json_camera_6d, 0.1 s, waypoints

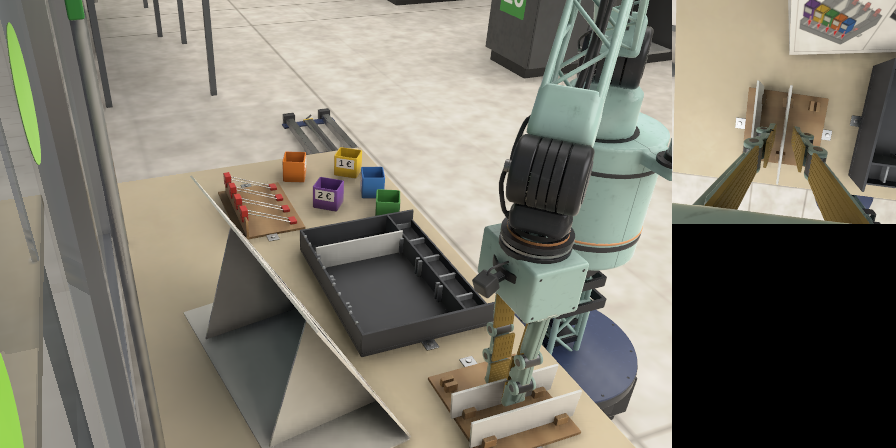R 249 227 959, -1 85 53, -35 -50 79, 32. Camera 754, 1 -85 -53
{"arm": {"position": [0.249, 0.227, 0.959], "rotation": [-0.937, 0.175, -0.302, -0.348, -0.505, 0.790], "gripper": 0.032}}

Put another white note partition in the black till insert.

{"arm": {"position": [0.249, 0.226, 0.958], "rotation": [-0.936, 0.175, -0.304, -0.351, -0.503, 0.790], "gripper": 0.032}}
